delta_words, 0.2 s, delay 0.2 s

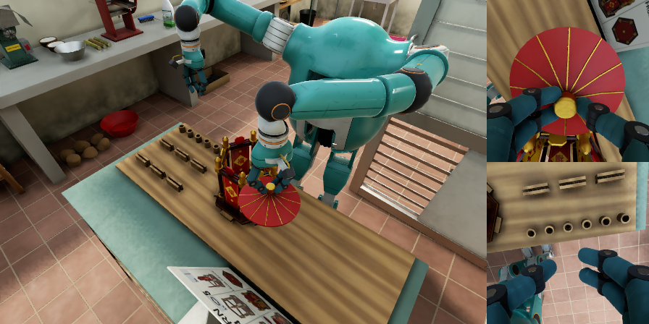R -174 487 872, 0 100 0, -68 0 73, 22, tips 0 -20 145, 12 18 146, -12 19 146. L 52 495 419, 1 100 0, -95 1 -32, 13, tips 0 16 145, 12 -15 146, -12 -15 146. Base. Camera 776, -2 70 71, 100 2 0

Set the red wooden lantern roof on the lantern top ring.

R right 0 open 1t500500500i500500500m500500500 L left 23 up 39 away 79 tipaway 0 close 13t500485494i500511496m500513495 B500500500
